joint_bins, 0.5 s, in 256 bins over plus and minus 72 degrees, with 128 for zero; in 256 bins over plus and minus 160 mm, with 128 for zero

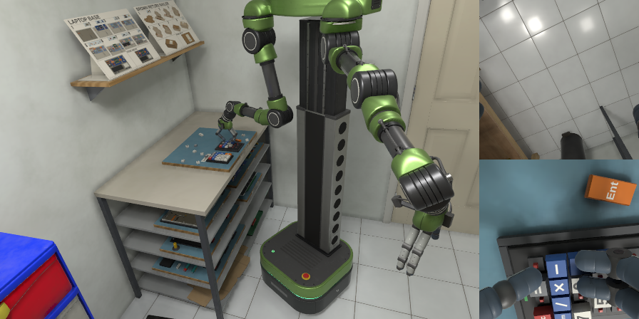R joints 86 -23 115 19 -57 149, 134 -510 46, 0 0 -100, -50 87 1, 25, tips 0 -22 130, 12 21 131, -12 21 131. L joints 50 78 3 -31 -107 -52, 468 760 295, 0 -1 -100, -100 0 0, 126, tips 0 75 145, 12 -74 147, -12 -74 147. Torso joints 771. Base. Camera 1117 954 906, -51 -70 -49, -77 63 -10

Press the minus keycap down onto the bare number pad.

127 130 128 121 116 133 52 128 128 128 128 128 128 128 128 128 128 128 128 128 128 128 255 128 128 128 128 128 128 128 128 128 128 128 128 128
